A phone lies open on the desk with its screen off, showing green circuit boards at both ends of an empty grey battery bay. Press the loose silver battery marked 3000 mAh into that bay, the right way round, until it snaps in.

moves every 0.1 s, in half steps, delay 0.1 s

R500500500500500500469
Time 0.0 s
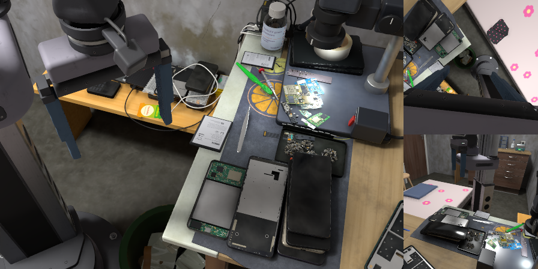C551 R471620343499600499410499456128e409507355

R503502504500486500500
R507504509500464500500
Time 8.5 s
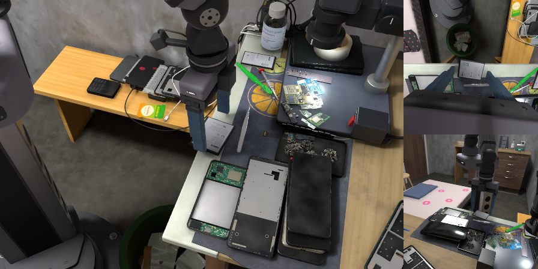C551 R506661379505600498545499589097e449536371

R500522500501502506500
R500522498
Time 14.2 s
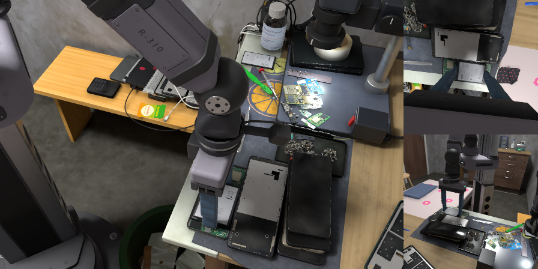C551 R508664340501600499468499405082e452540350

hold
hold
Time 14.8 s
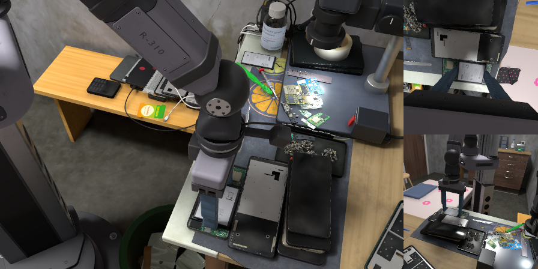C551 R508664340501600499468499405082e452541349

R500500500500500500507
hold
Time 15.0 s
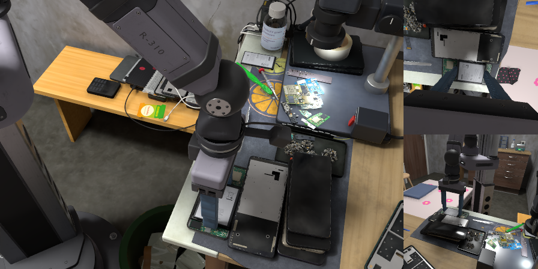C551 R508664340501600499468499405089e452541349

hold
hold
R500496500
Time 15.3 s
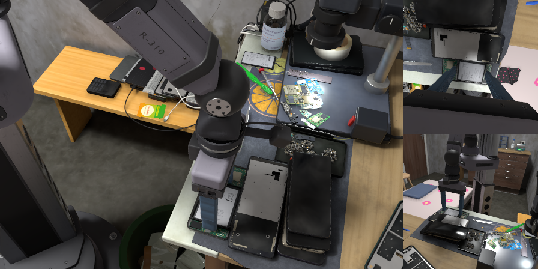C551 R508664340501600499468499405089e452541349

R498494500500500500460
R498494500500500500460
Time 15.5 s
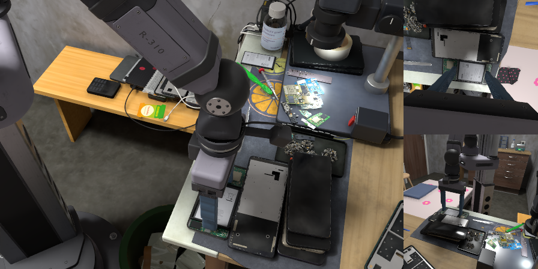C551 R508664340501600499468499405074e452540349

R500498500500500500486
hold
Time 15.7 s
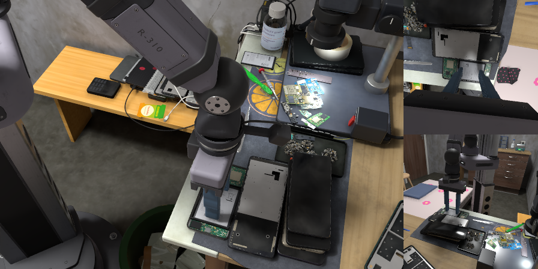C551 R507663340501600499468499405049e452540349

hold
R500504500
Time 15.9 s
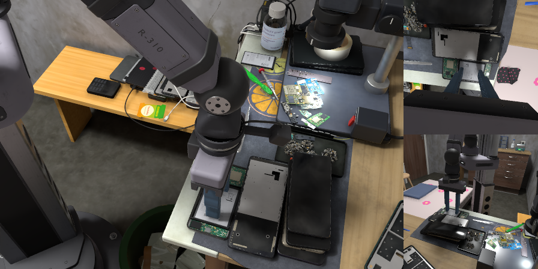C551 R507663340501600499468499405045e452540349

R500508500
R502508500
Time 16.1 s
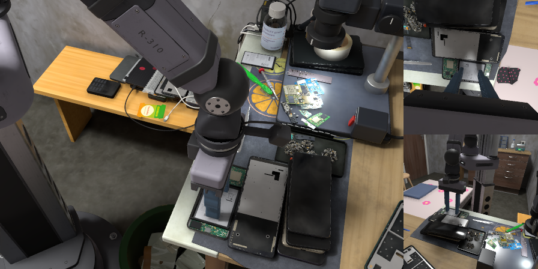C551 R507664340501600499468499405045e452540349

R500508500
hold
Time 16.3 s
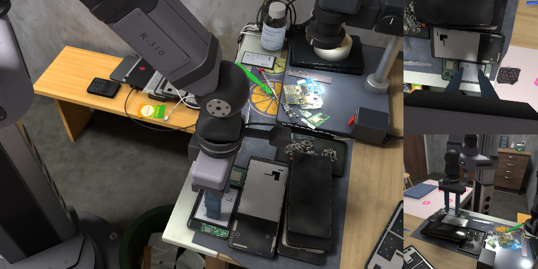C551 R508665340501600499468499405045e453541349

R498506500
hold
R500508498
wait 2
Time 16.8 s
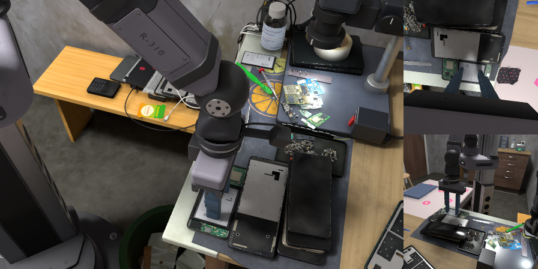C551 R508665340501600499468499405045e453541349

hold
R500500498
R498490500
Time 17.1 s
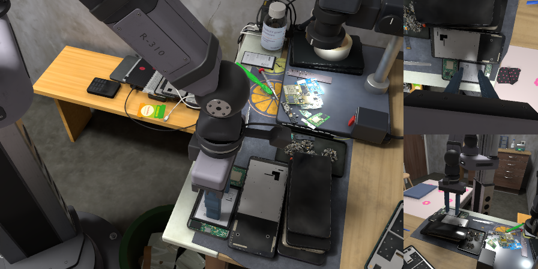C551 R508665340501600499468499405045e453541349

R498472500
R500456500500500500540
